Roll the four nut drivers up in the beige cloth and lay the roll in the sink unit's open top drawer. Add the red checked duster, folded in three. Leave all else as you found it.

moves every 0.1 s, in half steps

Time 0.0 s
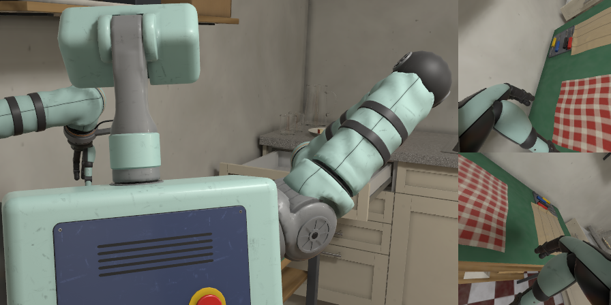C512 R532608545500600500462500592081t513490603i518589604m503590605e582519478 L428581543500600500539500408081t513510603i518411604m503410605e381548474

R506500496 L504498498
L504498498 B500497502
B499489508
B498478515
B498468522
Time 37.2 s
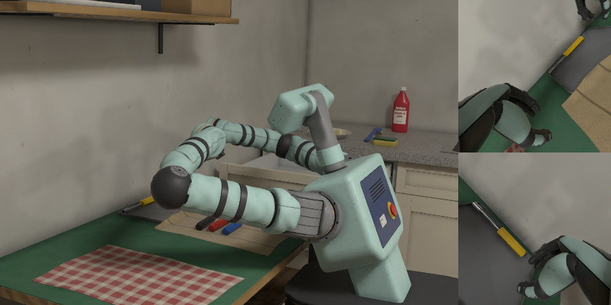C512 R464619700493600504411493545032t512517605i518561606m504562605e552593727 L466611626491600505589510456031t512483605i518439605m503439605e479582540

R406528478496498494500 L491490483505500510500
R407528480496500494500 L491490481505500510500
R415526479498500494500 L493490482502500508500
R453516485498500498500 L497494490502500504500
R490506495
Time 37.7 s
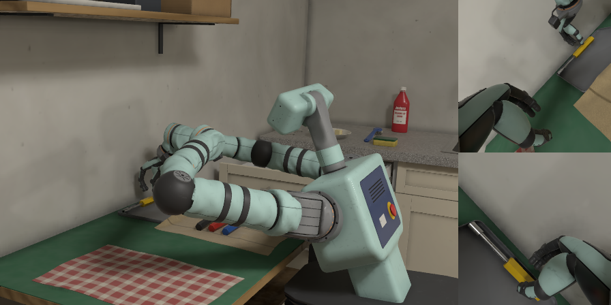C512 R441626694502600500411501545032t512517605i518561606m504562605e534596707 L463609622484598508588518456031t512483605i518439605m503439605e481583534

hold
R508498501500500502500
hold
L504498500
R504506500504500508500
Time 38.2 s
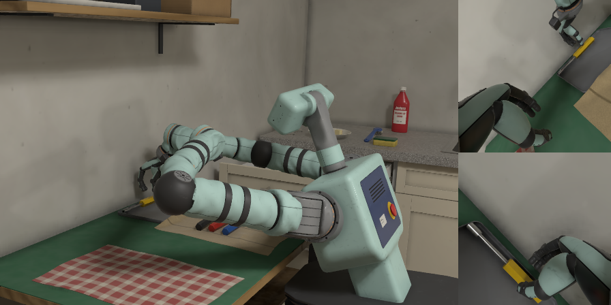C512 R441626695500600500410500545032t512517605i518561606m504562605e534596707 L463609622484598508588518456031t512483605i518439605m503439605e481583534

R500518504511500521500
R500526504512500527500
R500528502510500525500
R502528502507500518500
R506530500
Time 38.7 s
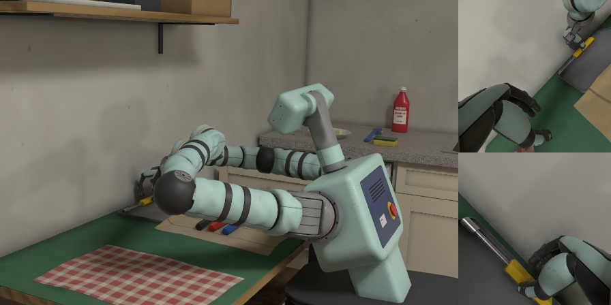C512 R439633696481598510413478544032t512517605i518561606m504562605e538603713 L463609622484598508588518456031t512483605i518439605m503439605e481583534

R510522497498500496500
R516512493493500488500
R518506493491500481500
R510506495486500471500
R506506498486500475500
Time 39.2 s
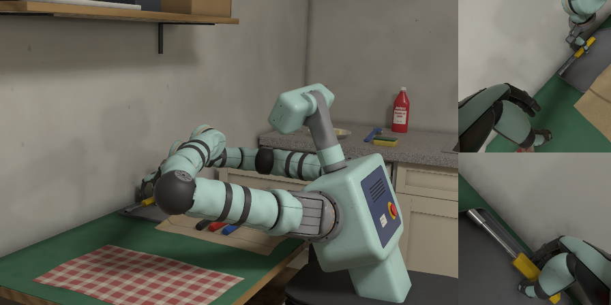C512 R441636695495600503411494545030t512519605i518561606m504562605e536603711 L463609622484598508588518456031t512483605i518439605m503439605e481583534

R506504498493500488500t501497500
hold
hold
Rt500505500i500494500m500496501
hold
